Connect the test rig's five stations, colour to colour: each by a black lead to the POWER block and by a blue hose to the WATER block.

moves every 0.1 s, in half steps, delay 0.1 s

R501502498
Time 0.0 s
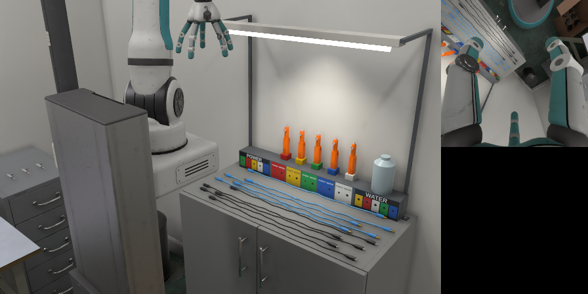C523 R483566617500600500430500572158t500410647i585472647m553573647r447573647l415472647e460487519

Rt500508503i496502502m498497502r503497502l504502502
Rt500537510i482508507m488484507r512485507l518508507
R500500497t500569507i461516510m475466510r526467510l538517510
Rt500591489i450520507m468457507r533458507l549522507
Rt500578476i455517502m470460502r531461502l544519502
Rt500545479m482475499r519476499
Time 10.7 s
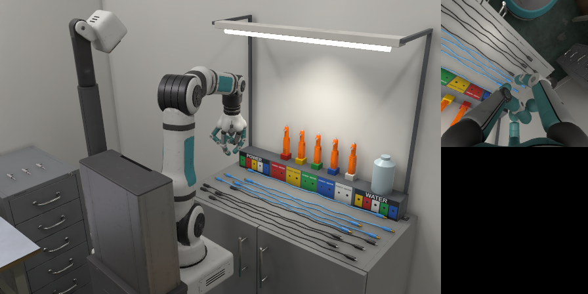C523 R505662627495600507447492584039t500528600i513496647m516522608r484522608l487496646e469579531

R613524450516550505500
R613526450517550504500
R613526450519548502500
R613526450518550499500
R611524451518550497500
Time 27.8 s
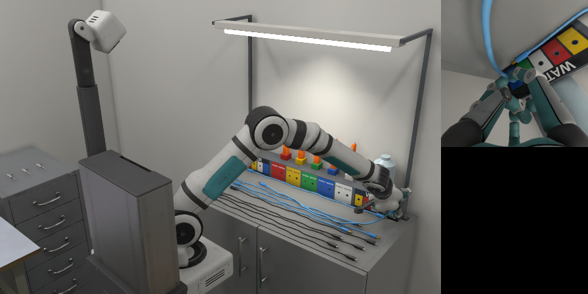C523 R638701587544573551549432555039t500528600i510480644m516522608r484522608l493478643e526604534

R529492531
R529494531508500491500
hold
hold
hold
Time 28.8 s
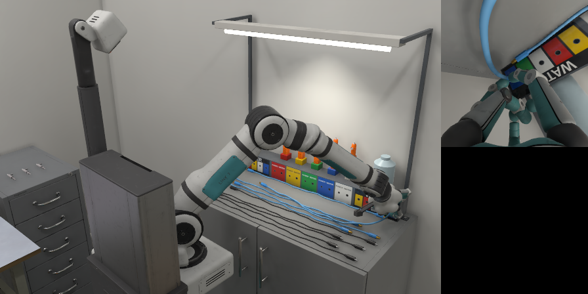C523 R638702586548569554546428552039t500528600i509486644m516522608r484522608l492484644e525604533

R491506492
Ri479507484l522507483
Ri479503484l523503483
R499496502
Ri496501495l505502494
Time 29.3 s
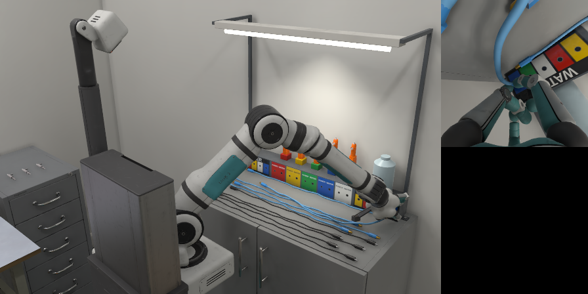C523 R637704585549568555545426551039t500528600i508497643m516522608r484522608l491496644e525603532

Ri511497500l489498500
Ri512498500l488498500
Ri512498500l489498500
Ri503500502l497499502
Ri496501503l504501503
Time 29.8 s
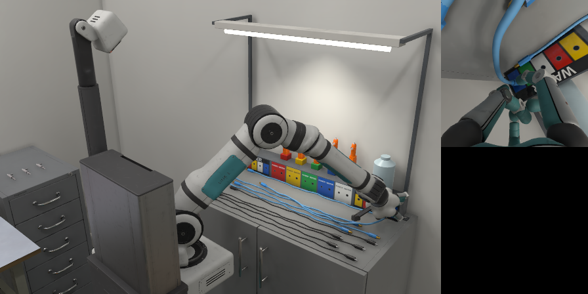C523 R636703585549567555544426550039t500528600i518495643m516522608r484522608l482494643e524603532

Ri492502501l507502502
Ri495501502l505502502
hold
hold
R494484495494500508500
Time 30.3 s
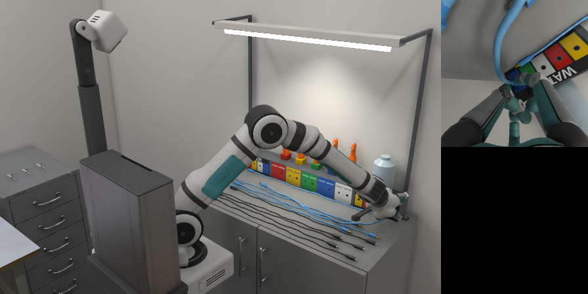C523 R636703585549567555544426550039t500528600i514496646m516522608r484522608l486495646e524603532

R486466492486498514500
R465462495478492518500
R441470503474486520500
R414478521472476519500
R393488537476466517500
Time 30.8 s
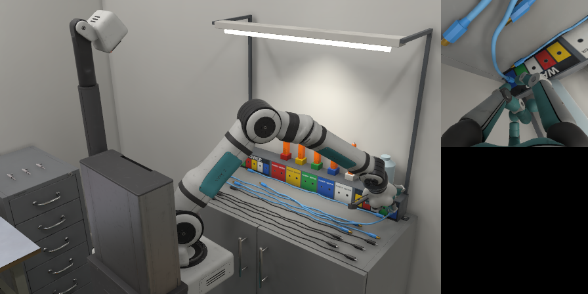C523 R629696584537580547550440563039t500528600i514496646m516522608r484522608l486496647e519598533

R389496557484460510500
R394504574492456504500
R396508581497456503500
R398508582500456503500
R401506585500456500500
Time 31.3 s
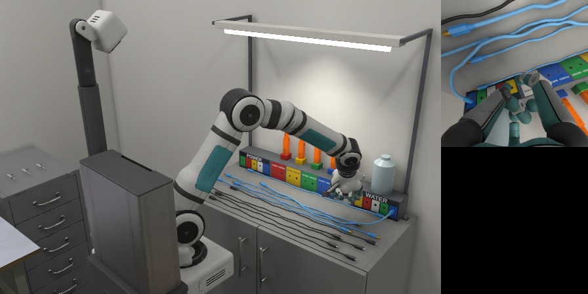C523 R599695601514589544526454585039t500528600i514496646m516522608r484522608l486496647e508592538

R402508583500456500500
R401508582500458503500
R402506583500458503500
R402506583500458500500
R403506581500458500500
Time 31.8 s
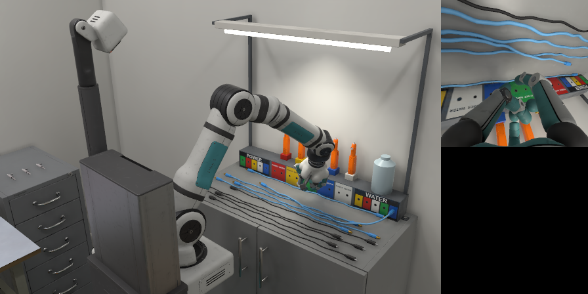C523 R571697624495589545489454588039t500528600i514496646m516522608r484522608l486496647e502591545

R403506581502458501500
R406508578502458501500
R416506569500464500500
R431504557500470500500
R449504541502478501500
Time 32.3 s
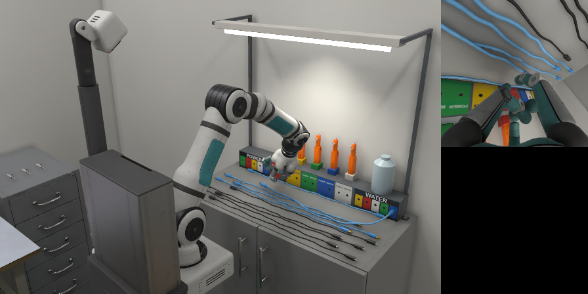C523 R545699646478589539456455578039t500528600i514496646m516522608r484522608l486496647e499594556

R465504528502486501500
R482502513500492500500
hold
hold
hold
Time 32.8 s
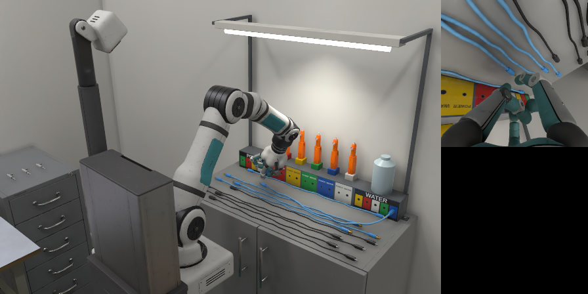C523 R537699653473589536447455572039t500528600i514496646m516522608r484522608l486496647e497596560

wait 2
R501500498
hold
R500500497
R500500497
hold
R501504498
R500524503502498501500
R501546508
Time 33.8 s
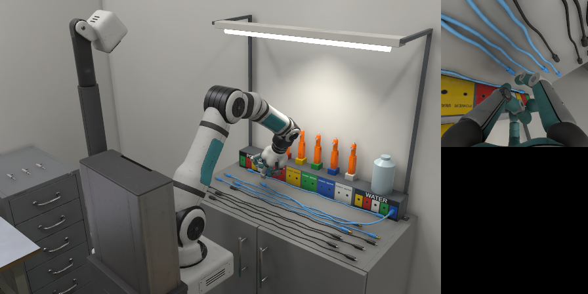C523 R537699653473589536447455572039t500528600i514496646m516522608r484522608l486496647e498596560

R502552507500498500500
R502546504500498500500
R499538502500498500500
R498528499
hold
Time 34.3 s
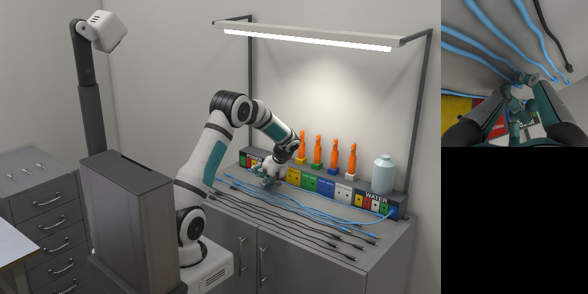C523 R537711655472589536446454571039t500528600i514496646m516522608r484522608l486496647e502601565

R500510497i500498501l499497501
Ri501495502l499495502
Ri501493503l498492503
Ri488498497l511498497
Ri477504484l523504484
Ri480504485l521505485
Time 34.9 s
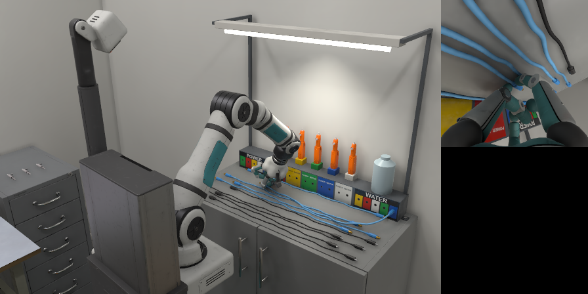C523 R538712655472589536446454570039t500528600i511497646m516522608r484522608l488497646e502601566

Ri485502488l516503488
Ri485499490l515500490
Ri485498491l514499491
hold
Ri486499491
Ri486499492
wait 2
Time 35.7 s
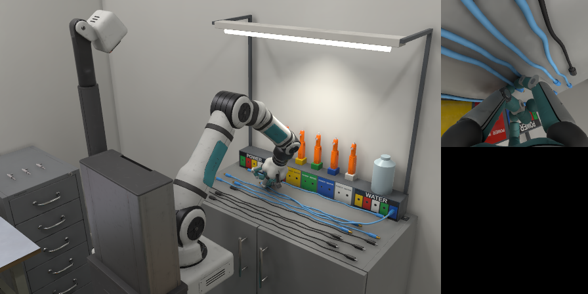C523 R538713655472589536446454571039t500528600i509500643m516522608r484522608l492500643e502602566

R498482499
R500462497500504500500
R506454489500516500500
R512460479500530500500
R519464474500538500500
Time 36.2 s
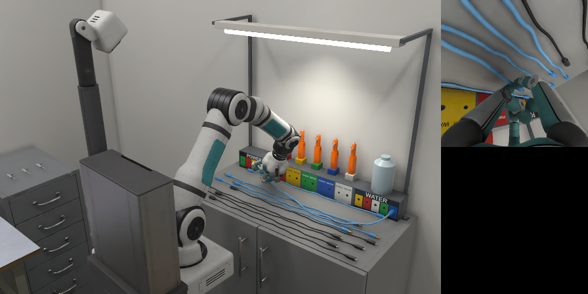C523 R538705654475589538452455575039t500528600i509499644m516522608r484522608l492499643e500598563

R522470469500542500500
R530480463500544500500
R537488458500544500500
R542496454498544499500
R547500451498544499500
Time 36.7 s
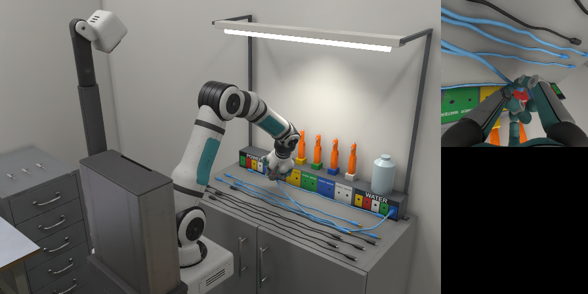C523 R547699644493589545486454588039t500528600i509499644m516522608r484522608l492499643e494590553

R549500449500544500500
R550502451500544500500
R550502451498544499500
R549502449498544499500
R547502451500544500500
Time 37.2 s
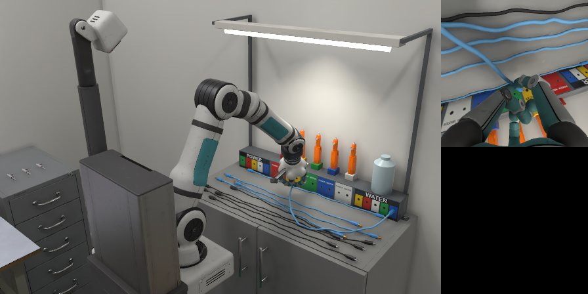C523 R561699631512589544524455586039t500528600i509499644m516522608r484522608l492499643e493587546

R549504452500544500500
R555506457498542499500
R559510465498538499500
R558520485498528499500
R556526504500516500500
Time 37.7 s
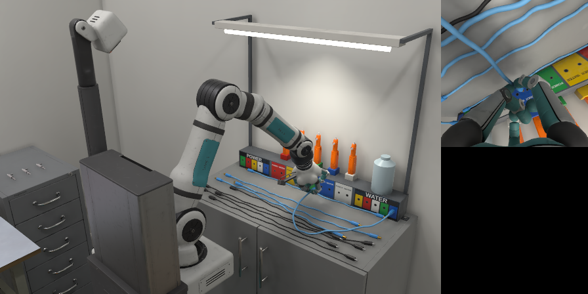C523 R577700619527589536555455570039t500528600i509499644m516522608r484522608l492499643e494587543

R545524511500508500500
R532518508501506498500
R517508504
hold
hold
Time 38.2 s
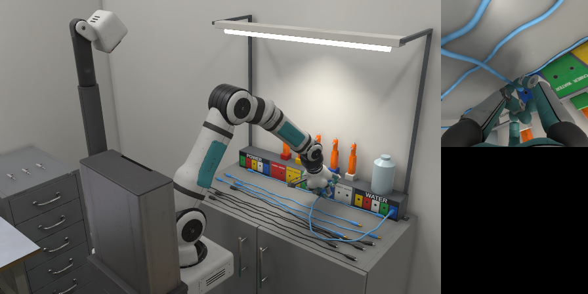C523 R586705621530589534559455566039t500528600i509499644m516522608r484522608l492499643e502592548

hold
R503500505501500498500
R508500509504500495500
R507500508
R505500504
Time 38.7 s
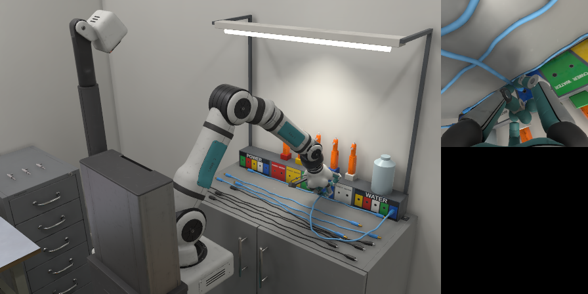C523 R588705623532588535558452566039t500528600i509499644m516522608r484522608l492499643e502592548

R505500504
R505502504
R503500505
R503498505
hold
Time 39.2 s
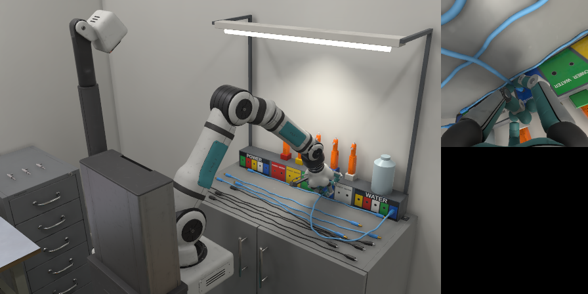C523 R589704624532588535558452566039t500528600i509497644m516522608r484522608l492497644e503593549

hold
hold
R505498504505500497500
R507498508508500493500
R508496509509500492500
R510496510509500492500
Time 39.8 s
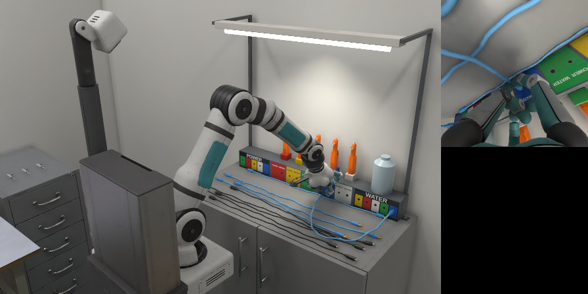C523 R589704625534586538558449564039t500528600i509495644m516522608r484522608l492495644e503593549

R512496510508500493500
R513496513
R514496514
R516494515
R517494517
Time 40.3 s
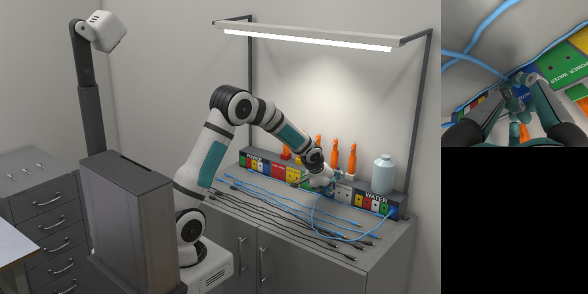C523 R591703626536584541556445562039t500528600i509490645m516522608r484522608l492490644e503593549

R518496519
R519496521
R521494522
R522496523506500492500
R519498521510500490500
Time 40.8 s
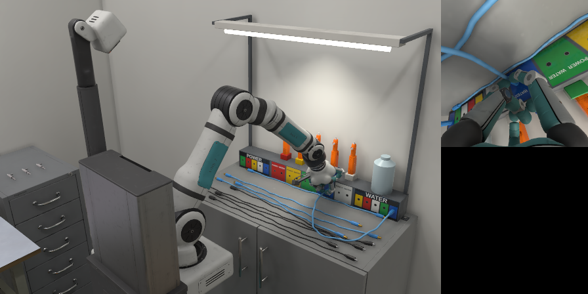C523 R592702628536584541556446562039t500528600i509485645m516522608r484522608l492485644e504594550

hold
hold
hold
R518498519
R516500518505500494500
R508504509
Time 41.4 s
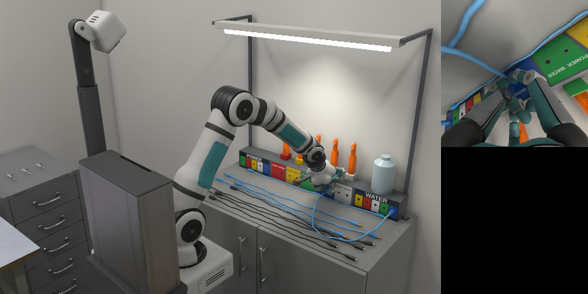C523 R593702629537582543555443561039t500528600i508482645m516522608r484522608l492482644e504594550

R500510500
R493516492
R489516488
R493512492
Ri487502492l515502491
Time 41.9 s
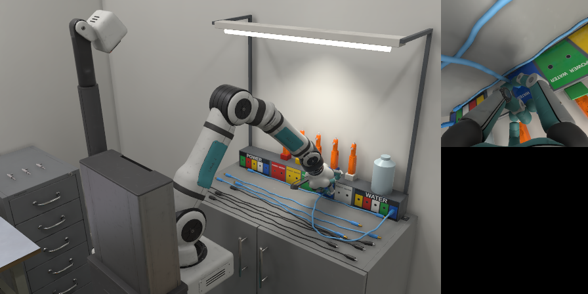C523 R591704626539580545553440560039t500528600i508497644m516522608r484522608l491496644e502592548

Ri487500492l514500491
hold
Ri503499499l498499498
Ri511497500l489497500
Ri511497500l489497500
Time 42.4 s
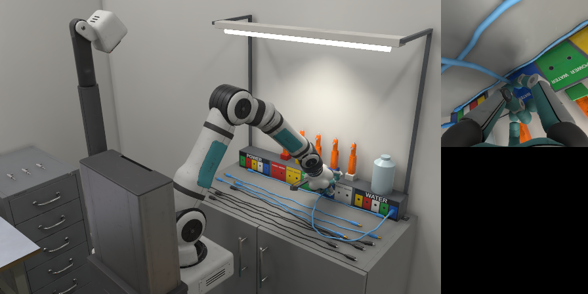C523 R591704626540580545553440560039t500528600i510497643m516522608r484522608l491497643e502592548

Ri511497500l489497500
Ri502500502l498500502
Ri497501503l504501503
Ri493502502l508502501
Ri495501501l505501502
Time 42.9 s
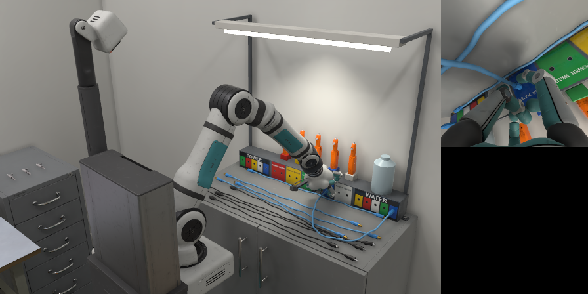C523 R591704626540580545553440560039t500528600i518494646m516522608r484522608l483494645e502592548

Rl502501501
hold
hold
R492482494497500503500
R487462484492504507500
R486458463488514511500
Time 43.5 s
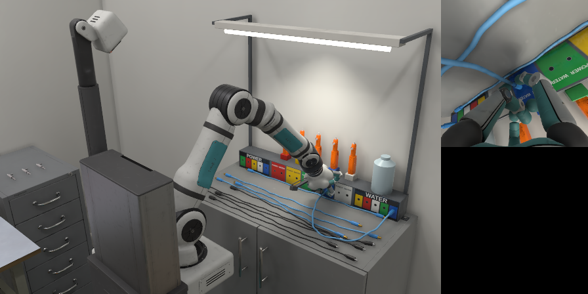C523 R590703626539581544554441561039t500528600i514495646m516522608r484522608l486495646e501591548

R487466446487526513500
R498476439491538511500
R512486443494546508500
R525494450496552505500
R534498458499554502500
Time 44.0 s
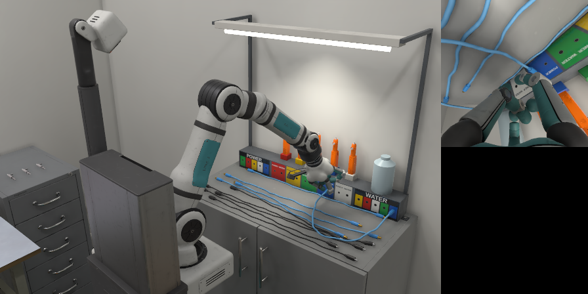C523 R589695612540588526574452547039t500528600i514495646m516522608r484522608l486495646e495587542

R537502460498554499500
R539502462500554497500
R537502463501556498500
R537502463500556500500
R537502463498554499500
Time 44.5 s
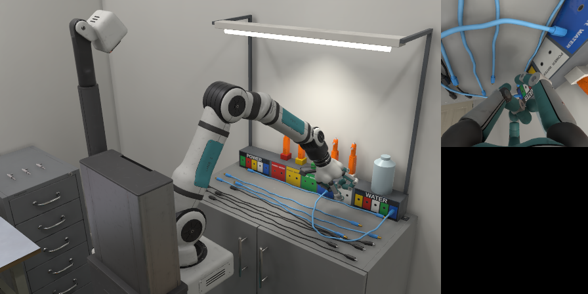C523 R599694600547588503588452504039t500528600i514495646m516522608r484522608l486495646e499589545

R540502463498554499500
R539504465500554500500
R540506466501552498500
R540514473498546499500
R540522486500540500500
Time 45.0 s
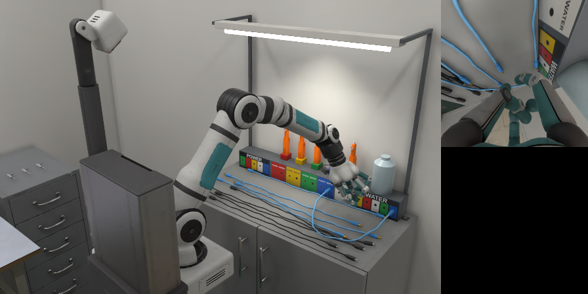C523 R610695590543588479578452460039t500528600i514495646m516522608r484522608l486495646e508596550

R535526495502530501500
R527524499502520501500
R516516500500512500500
hold
hold
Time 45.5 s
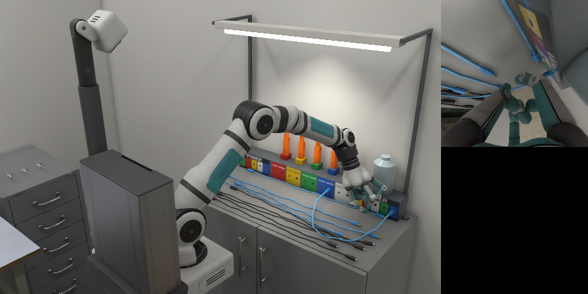C523 R618700588535588469566453441039t500528600i514495646m516522608r484522608l486495646e519606555

hold
hold
hold
R500500484495500493500
R501500470489500486500
R501500460484500482500
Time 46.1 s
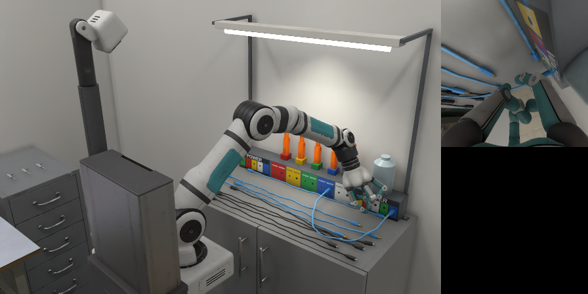C523 R619700586536587467565451442039t500528600i514495646m516522608r484522608l486495646e518606555

R502502456482500481500
R503500461485500483500
R501500473489500488500
R498502486495500493500
hold
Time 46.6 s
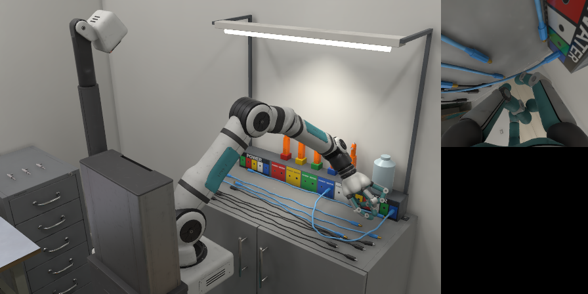C523 R620700576549575455556434450039t500528600i514495646m516522608r484522608l486496646e516603554

hold
hold
Ri511497499
R500500497i513496501
Ri526492508
Ri526492506
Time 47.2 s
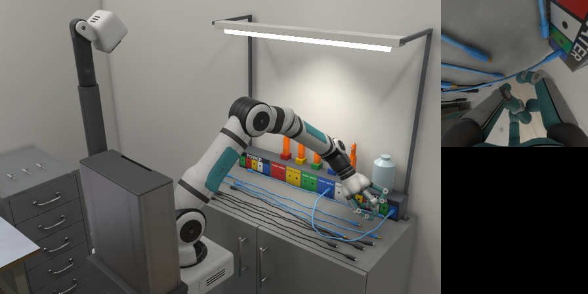C523 R620700576550575456555433450039t500528600i521493646m516522608r484522608l486495646e515603554

Ri526491504
Ri527491501
Ri527491499
Ri527491496
Ri525492494
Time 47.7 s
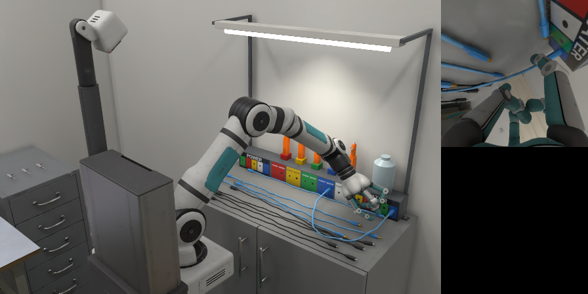C523 R620700576550575456555433450039t500528600i560480653m516522608r484522608l486495646e515603554

hold
hold
R506516502
R509530505
R506528502
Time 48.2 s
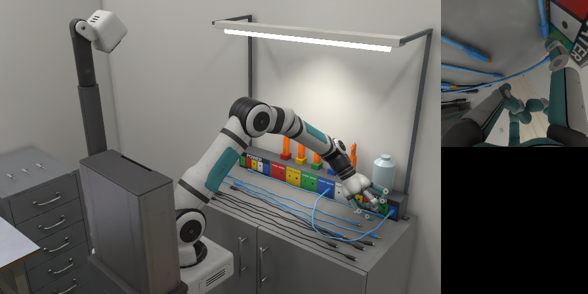C523 R620701576550575456555433450039t500528600i585472647m516522608r484522608l486496646e516604554

R502518501
R498512499
R495512496i500499499
R493508492i498497500
R492506488i495494500
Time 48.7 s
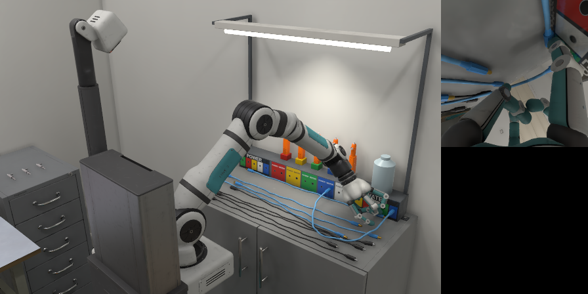C523 R621706577550575456555433450039t500528600i588475646m516522608r484522608l486496646e518606555

R490506487i492492501
R487504487i488490502
R490496490i485488503
R494492498i484487504
R498492512i497498502
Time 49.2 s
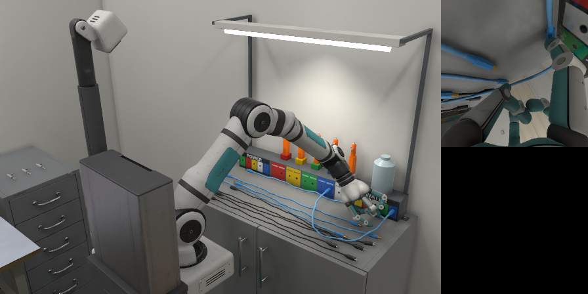C523 R619705574550575456555434449039t500528600i578465647m516522608r484522608l486496646e516604554

R498496524i507507500
R497506523i510509498
R497512516i508507498
R499514507i505504498
R499518502i507503498
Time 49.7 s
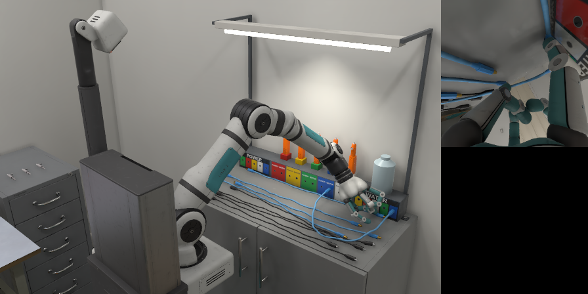C523 R619705579550575456555433450039t500528600i583472647m516522608r484522608l486495646e517606556

R498520496i508500497
R496518492497500500500i507497498
R491514485i505492498
R486512479i501486498
R480510474i494482499
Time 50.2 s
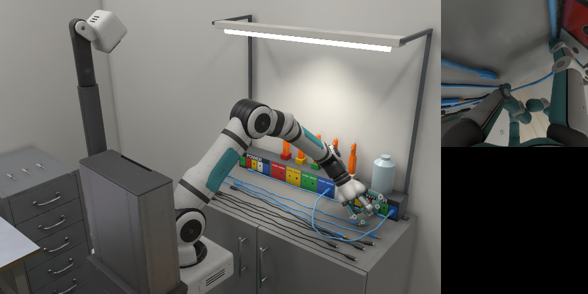C523 R617707578551574457555433450039t500528600i591477645m516522608r484522608l486496646e516605556

R477508471i489484501
R477508471i484486502
R477508474i480491505
R484502482
R490496487
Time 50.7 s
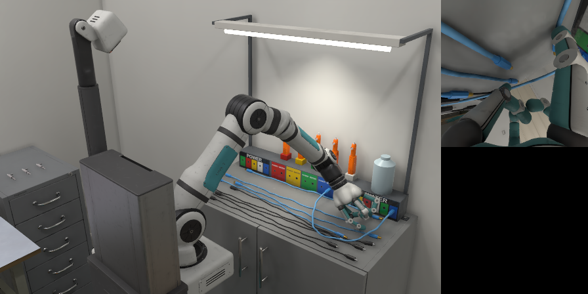C523 R612707573551574457554433449039t500528600i594464641m516522608r484522608l486496646e513601553

R496486492
R499476494i488496503
R500482497i490496502
hold
R500500500i496498500
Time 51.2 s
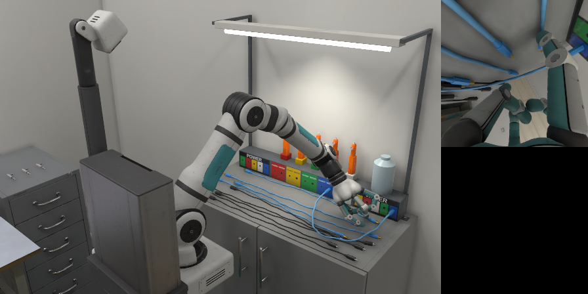C523 R611703571550574456555433450039t500528600i577457646m516522608r484522608l486496646e511599551

Ri498499500
Ri499510500
Ri487522505
Ri478525505
Ri480518504
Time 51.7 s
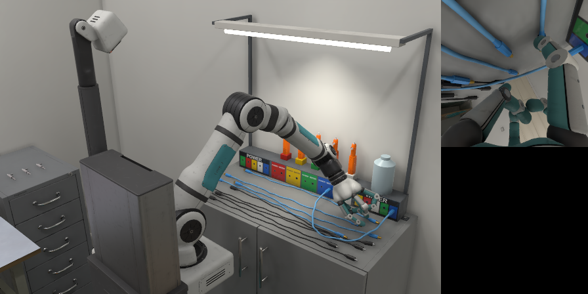C523 R611702571550574455555433451039t500528600i570465648m516522608r484522608l486496646e511599551

Ri480512502
Ri481509500
Ri481507499
Ri481507498
Ri482506497
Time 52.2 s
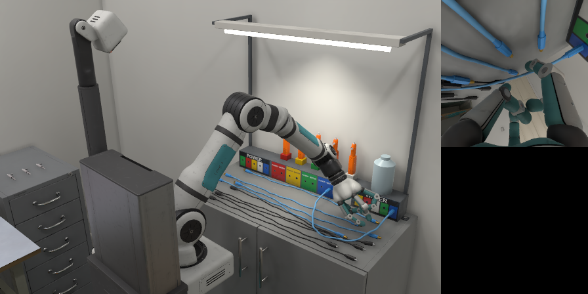C523 R611702571550574455555433451039t500528600i537488651m516522608r484522608l486496646e511599551

Ri482506496
Ri485505496
hold
hold
R511498519505496507500
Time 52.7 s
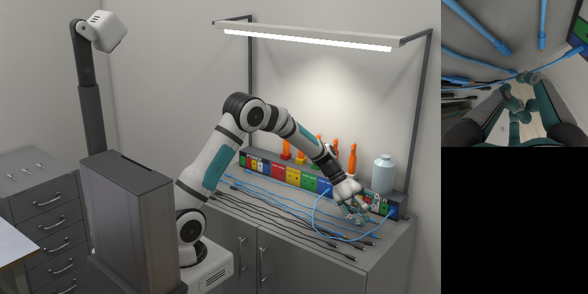C523 R611702571550574455555433451039t500528600i516495647m516522608r484522608l486496646e511599551

R520494542511490512500
R529494557513488516500i499500500
R532492559515486517500
R528494551513488516500
R520496536508490512500
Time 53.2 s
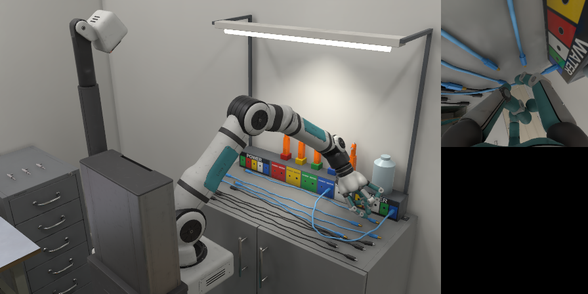C523 R617701583544583466567444450039t500528600i514495647m516522608r484522608l486495646e515602553

R511498519
hold
hold
hold
Ri504499500l497499500
hold
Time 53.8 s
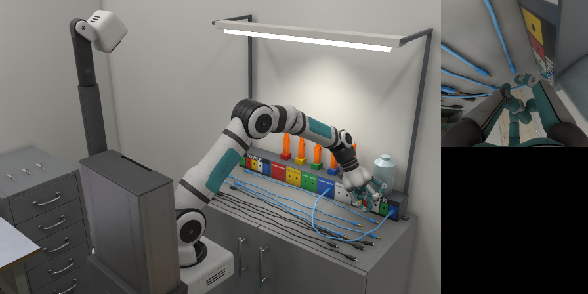C523 R620700589541586471572450451039t500528600i513495647m516522608r484522608l486496646e517605555

hold
hold
hold
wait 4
R500516503500496490500
R502532507501494480500
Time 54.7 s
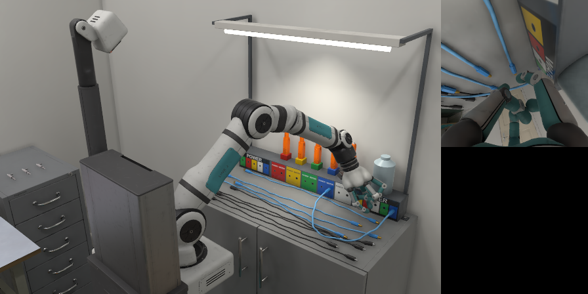C523 R620700589541586471571450451039t500528600i517494647m516522608r484522608l483495646e517605554

R501540508500494477500
R499540507499494482500
R499534504500496490500
R497526500
R493516492
